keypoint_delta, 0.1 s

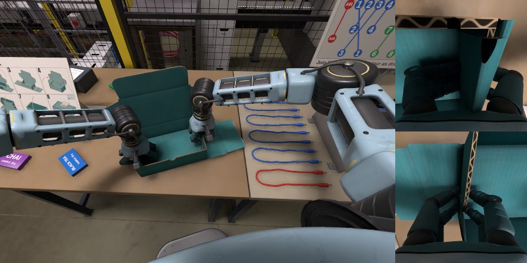R 14 544 362, -1 100 0, -96 -1 -27, 0, tips 19 -6 131, 19 9 130, -19 6 131, -19 -8 131. L -207 570 282, -7 100 -1, -96 -7 -28, 3, tips 19 13 106, 19 -6 104, -19 -6 103, -19 14 105. Base. Camera 568, 0 81 58, 100 0 0

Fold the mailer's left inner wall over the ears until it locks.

R500500501500501499500501499t500508497i500491496m500486493r500515493 L503517501496498496487499494t500492495i500509494m500508496r500489494 B500500500
